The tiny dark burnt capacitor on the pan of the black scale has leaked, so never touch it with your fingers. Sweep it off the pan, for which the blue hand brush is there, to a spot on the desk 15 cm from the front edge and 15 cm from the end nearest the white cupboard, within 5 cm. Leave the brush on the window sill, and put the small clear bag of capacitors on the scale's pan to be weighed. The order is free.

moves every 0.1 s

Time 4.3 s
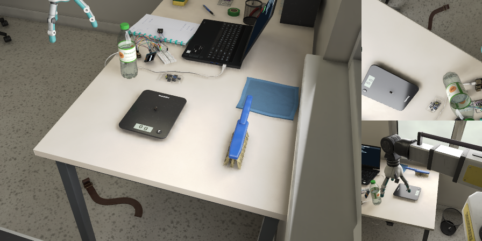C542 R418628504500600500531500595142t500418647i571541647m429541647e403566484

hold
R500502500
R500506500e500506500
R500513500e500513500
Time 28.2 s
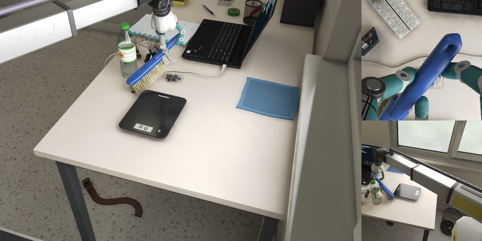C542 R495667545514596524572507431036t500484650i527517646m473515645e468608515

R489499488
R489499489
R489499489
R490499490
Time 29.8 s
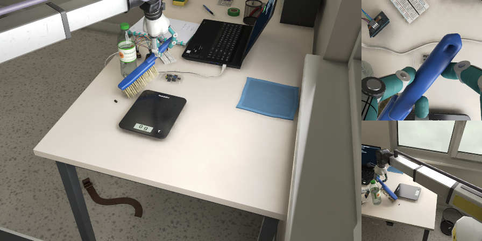C542 R489667539514596524572507431036t500484650i527517646m473515645e461608508

hold
hold
hold
hold
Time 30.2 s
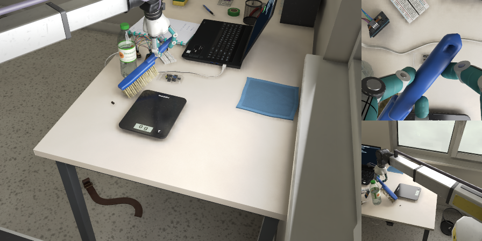C542 R489667539514596524572507431036t500484650i527517646m473515645e461608508

hold
hold
hold
hold
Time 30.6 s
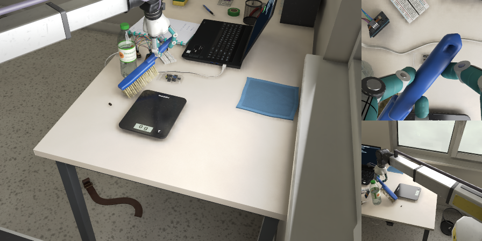C542 R489667539514596524572507431036t500484650i527517646m473515645e461608508

hold
hold
hold
hold
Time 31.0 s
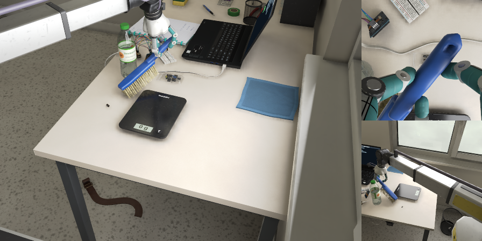C542 R489667539514596524572507431036t500484650i527517646m473515645e461608508

hold
hold
hold
hold
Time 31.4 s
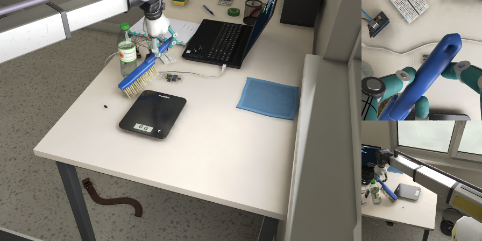C542 R489667539514596524572507431036t500484650i527517646m473515645e461608508

hold
hold
hold
hold
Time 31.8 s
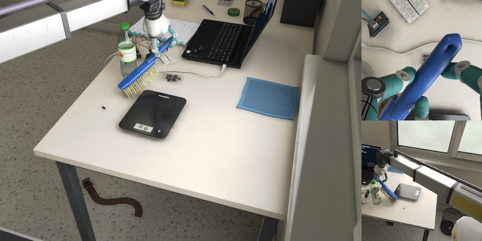C542 R489667539514596524572507431036t500484650i527517646m473515645e461608508

hold
hold
hold
hold
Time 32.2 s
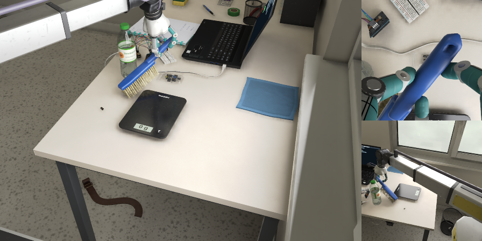C542 R489667539514596524572507431036t500484650i527517646m473515645e461608508

hold
hold
hold
hold
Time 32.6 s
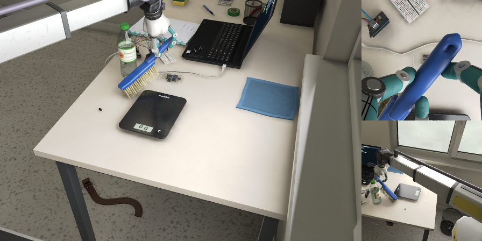C542 R489667539514596524572507431036t500484650i527517646m473515645e461608508

hold
hold
hold
hold
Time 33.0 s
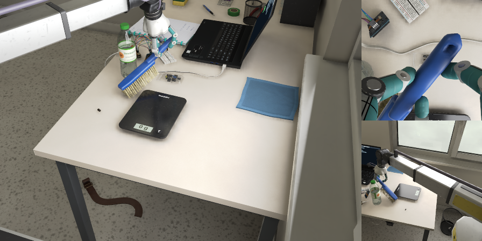C542 R489667539514596524572507431036t500484650i527517646m473515645e461608508

hold
hold
hold
hold
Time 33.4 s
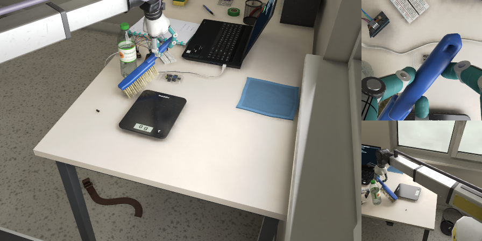C542 R489667539514596524572507431036t500484650i527517646m473515645e461608508

hold
hold
hold
hold
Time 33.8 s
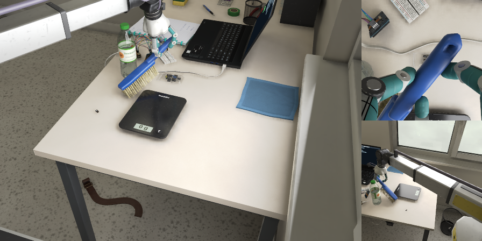C542 R489667539514596524572507431036t500484650i527517646m473515645e461608508

hold
hold
hold
hold
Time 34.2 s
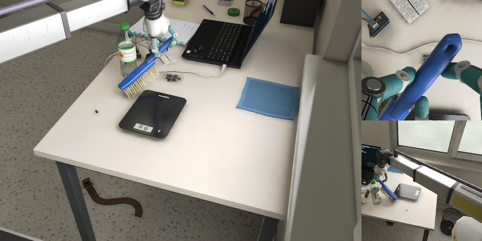C542 R489667539514596524572507431036t500484650i527517646m473515645e461608508

R498502493498504502500
R496503486495508505500
R494504478493513508500
R492504474493516510500
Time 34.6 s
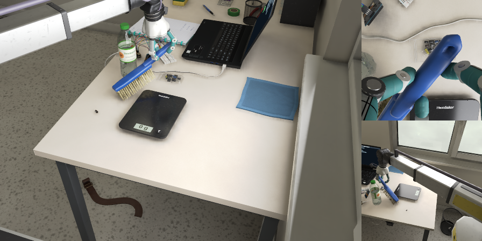C542 R487669533508599515561507421036t500484650i527516645m473516646e462608507

R488503468494520511500
R484501464496522512500
R479499460499522511500
R475498459501521509500
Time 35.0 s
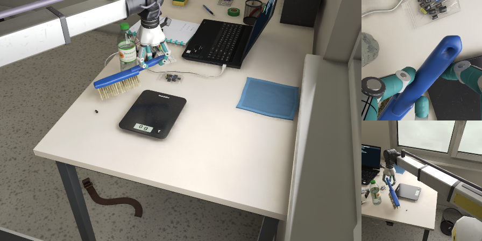C542 R479669517497599511534512407036t500484650i527516645m473516646e462608497

R470498463501515506500
R468499468501509503500
R467500473500504501500
R467500476500502500500
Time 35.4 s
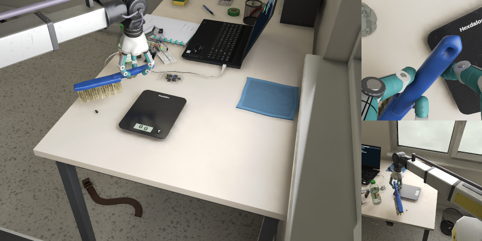C542 R465669505496599513521514403036t500484650i527516645m473516646e450608482

R472500480500500499500
R479500484
R488500491
hold
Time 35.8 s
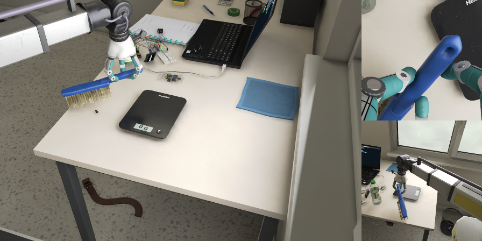C542 R458669499497599513522514403036t500484650i527516645m473516646e440608476

hold
hold
hold
R500505500e500506499
R500513500e499514499
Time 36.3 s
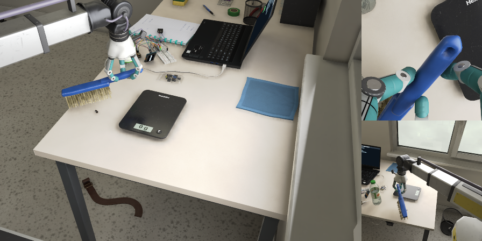C542 R458669500497599513522514403036t500484650i527516645m473516646e440608476

R500522500e499520499
R500526500e499523500
R500526499e499524499
R500523500e499523498
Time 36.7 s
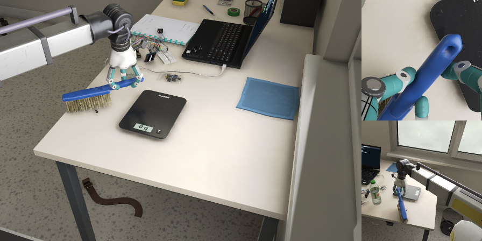C542 R458679500497599513522513403036t500484650i527517646m473515645e440618476

R500516500501500500500e499517498
R500507500501500499500
hold
hold
